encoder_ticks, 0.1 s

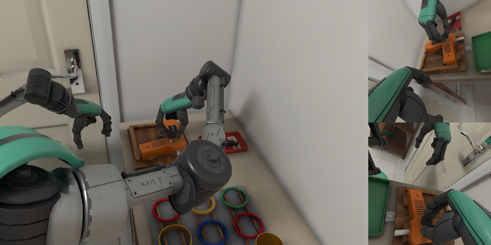R joints 76 26 -60 60 100 -90 -77, 564 -105 77, -2 0 -100, -29 96 0, 19, tips 15 29 124, 24 64 125, 6 63 126, -10 41 61, -21 40 55. L joints 41 30 -47 135 22 -103 51, 407 49 93, 0 0 -100, -98 18 0, 66, tips 15 -6 124, 24 -88 125, 7 -87 125, -10 -40 66, -21 -39 59. Torso joints 233. Base. Camera -71 -519 659, 70 41 -58, 53 -85 3
2917,2345,1369,2733,3183,1021,1172,19,15,29,124,24,64,125,6,63,126,-10,41,61,-21,40,55,2515,2391,1511,3580,2296,874,2626,66,15,-6,124,24,-88,125,7,-87,125,-10,-40,66,-21,-39,59,233,0,0,2048

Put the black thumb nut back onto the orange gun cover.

2912,2338,1367,2724,3178,1027,1166,4,16,36,122,23,60,124,6,59,124,-10,41,58,-21,41,53,2515,2391,1512,3580,2296,874,2626,67,15,-6,124,24,-88,125,6,-88,125,-10,-40,66,-21,-39,59,233,0,0,2048
